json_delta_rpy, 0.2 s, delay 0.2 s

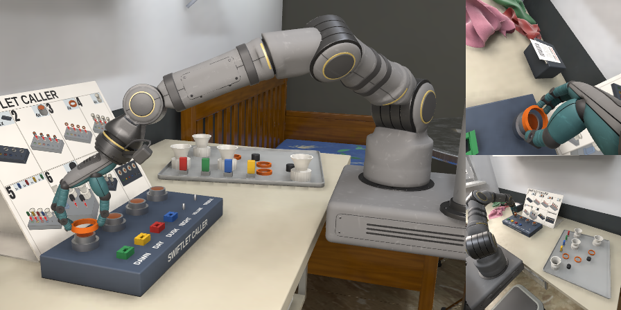R 541 396 85, 0 0 -100, 87 50 0, 38, tips 12 13 104, 20 63 106, 5 63 105. Base. Camera 74 1064 395, 30 -92 -24, -95 -31 1

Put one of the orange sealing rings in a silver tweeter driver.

{"arm": {"position": {"x": 0.6, "y": -1.5, "z": 0.3}, "grip": 0.28}}
